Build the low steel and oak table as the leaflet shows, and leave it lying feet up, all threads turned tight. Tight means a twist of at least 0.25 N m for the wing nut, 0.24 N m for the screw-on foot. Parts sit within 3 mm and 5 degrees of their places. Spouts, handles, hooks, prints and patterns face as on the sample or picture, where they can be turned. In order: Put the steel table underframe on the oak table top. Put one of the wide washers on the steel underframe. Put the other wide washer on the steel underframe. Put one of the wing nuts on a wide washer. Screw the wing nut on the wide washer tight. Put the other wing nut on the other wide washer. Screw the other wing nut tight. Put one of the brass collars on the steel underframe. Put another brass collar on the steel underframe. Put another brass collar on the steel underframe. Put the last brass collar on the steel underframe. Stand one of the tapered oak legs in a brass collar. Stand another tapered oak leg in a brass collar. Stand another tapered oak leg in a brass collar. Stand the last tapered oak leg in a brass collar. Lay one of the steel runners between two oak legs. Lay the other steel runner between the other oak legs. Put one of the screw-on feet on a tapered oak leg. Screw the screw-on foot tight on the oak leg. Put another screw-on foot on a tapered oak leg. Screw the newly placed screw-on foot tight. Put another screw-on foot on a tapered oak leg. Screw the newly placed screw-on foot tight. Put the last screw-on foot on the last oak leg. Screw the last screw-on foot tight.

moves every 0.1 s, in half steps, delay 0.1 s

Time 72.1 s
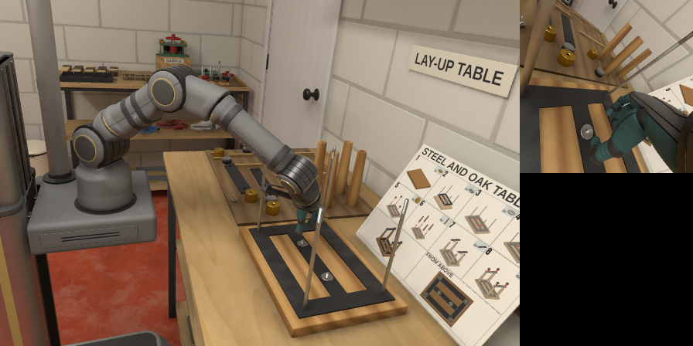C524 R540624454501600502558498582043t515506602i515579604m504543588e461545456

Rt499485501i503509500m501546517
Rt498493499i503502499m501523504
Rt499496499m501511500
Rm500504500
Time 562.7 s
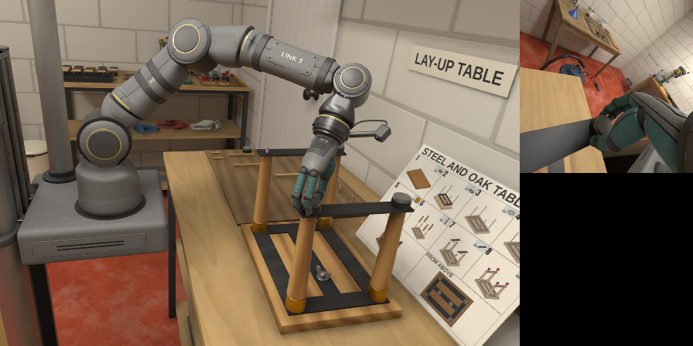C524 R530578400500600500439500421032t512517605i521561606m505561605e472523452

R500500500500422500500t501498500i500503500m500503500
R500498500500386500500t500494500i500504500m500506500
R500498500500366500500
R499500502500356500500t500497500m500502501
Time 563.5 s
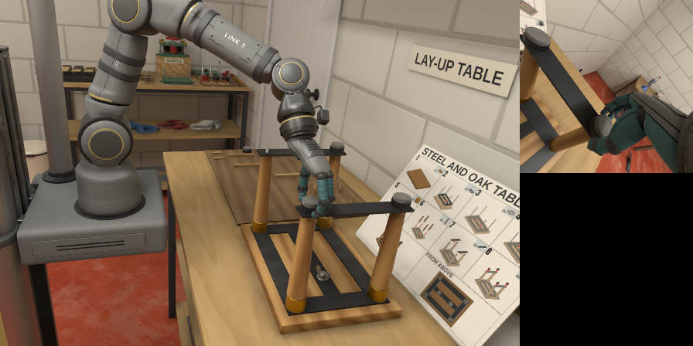C524 R530578401499600501556502417041t513512605i520566606m505566605e443507445

R501498498500388497500
R501496498498394499500
R503498500498394499500
R505496504498390499500i501494499
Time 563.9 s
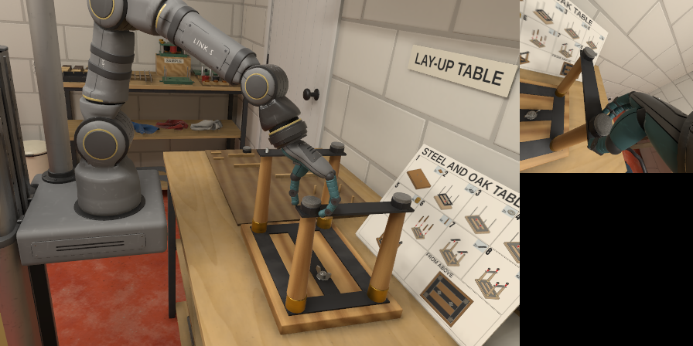C524 R529578399498600500592502462044t513512605i518571606m505566605e439507442

R506496508500380497500i503492499
R507496514503368497500i504490499
R507496519503358497500t500501500i506497500m501499500
R507496526505350497500t500505500i506495500m501496500
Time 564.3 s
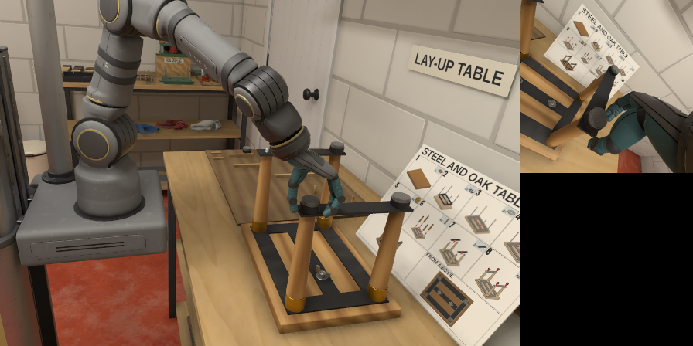C524 R530578397498600498597502524041t513512605i515567605m505566605e448509438

R503496524504348498500i505494501
R500498503504382498500i501496500m500495500
R500502497t500504500i500495500m500495500
R500500500503500500500t500505500
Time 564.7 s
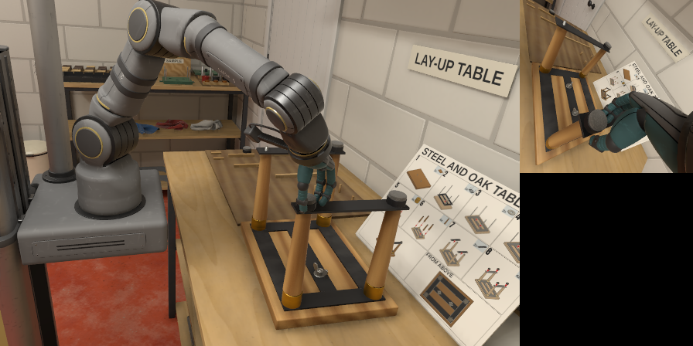C524 R530578400500600499561500580032t513517605i520564605m505560605e460517430

R499500502500566500500t500505499i500496500m500499500
R499500502500614500500t501514496i499491498m500496498
R497500500500638500500t502523492i499487497m499491496
R497500500500640500500t502518494i499490498m500492497
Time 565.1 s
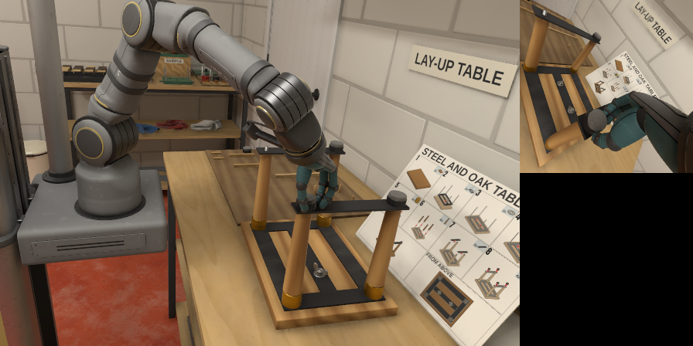C524 R530578400499600499589501545020t511524603i520559605m505555603e452511435

R499500504500634500500i499490498
R502498507500624497500t506511498i499492499m500498501
R505496507500614497500t505507499i499494499m500500501
R506496508498606496500t506503500i500496500m500501502
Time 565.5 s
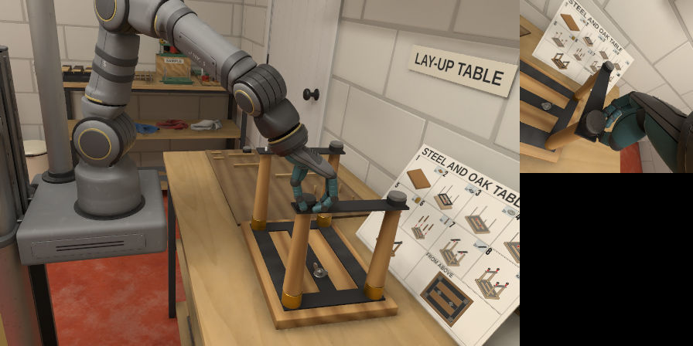C524 R529578399498600500597502477009t507531602i519553604m505550603e440507441

R509496511498604496500t506500501
R509498511497610497500t507498502i501500501
R511498509497618497500t508497502m500501501
R512498507496630499500t509493502i500504500m500505501
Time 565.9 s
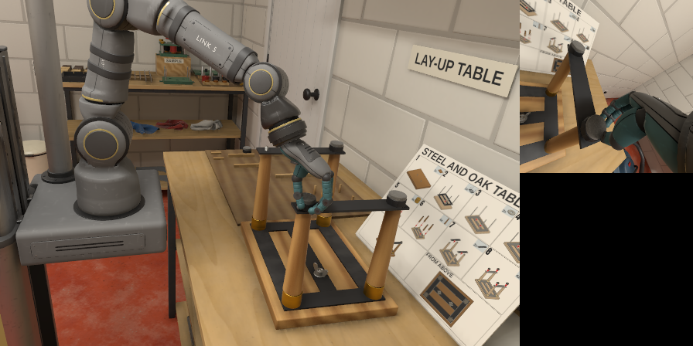C524 R528578399498600502569503428010t502530602i520553605m505552604e440507444

R513498506494640498500t508495502i500502500m500503501e591528553
R515498507493646499500t511492503i500505501m500505501
R514496509494650500500t516494503i500503501
R515498507496652499500t520497502
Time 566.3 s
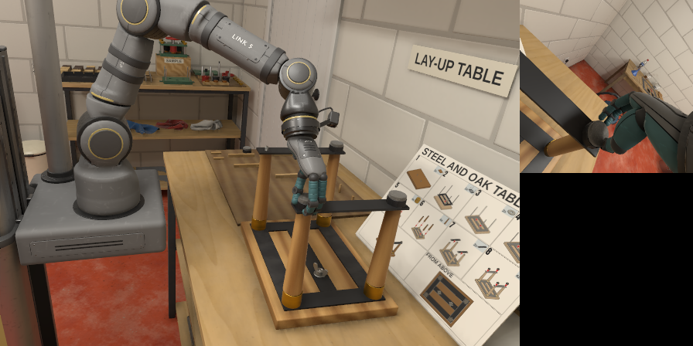C524 R529578400500600502501502400026t498518603i520557606m505556605e455512451

R512500505497650500500t521502502
R507502501499614502500t522501500i500506500m500506500
Rt517500499i500509500m500509500
R498502499500520503500t511500498
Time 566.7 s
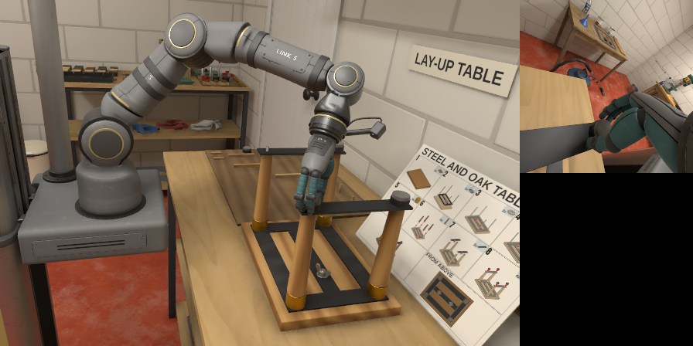C524 R530578400501600500440501420035t522514605i520562606m505562605e472523453

R497500500499490502500t497499500
R500498500499450502500t490500501
R501498498500410500500t489500501
R500498500500378500500t494500500
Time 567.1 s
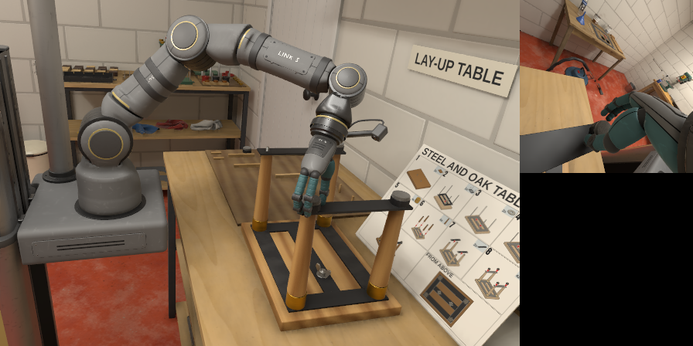C524 R530578400500600500455500411042t519512605i520566606m505566605e468520454

R497500500500362500500t493501500
R496500502500354500500t492502499
R497500503500354500500t492504499
R499500502500360500500t492505499
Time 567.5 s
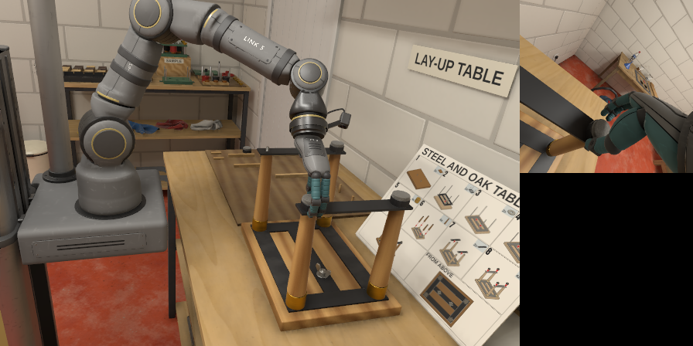C524 R530578400500600501528501404044t514510605i520566606m505566605e449509449

R498500499498370499500t494505499
R500498500498380499500t497505500
R501498498498390499500t501502500
R501496498500396497500t504499501
